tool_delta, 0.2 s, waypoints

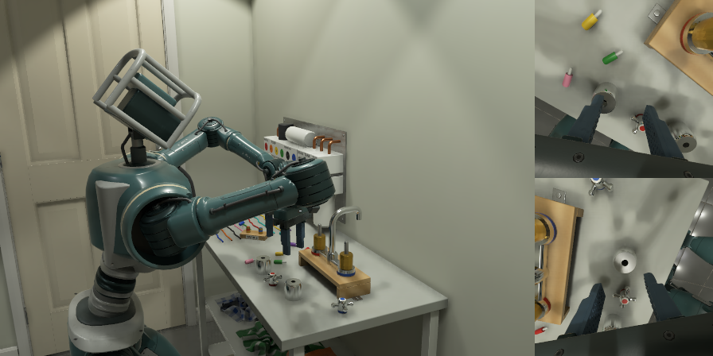R 57 494 1205, 1 100 0, -64 0 -77, 50. L 14 524 1376, 0 100 0, 70 0 -72, 50. Base. Camera 1444, -1 24 97, 100 3 0

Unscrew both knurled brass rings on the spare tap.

R509492448500500515500 L537529482500500520500 B500500500
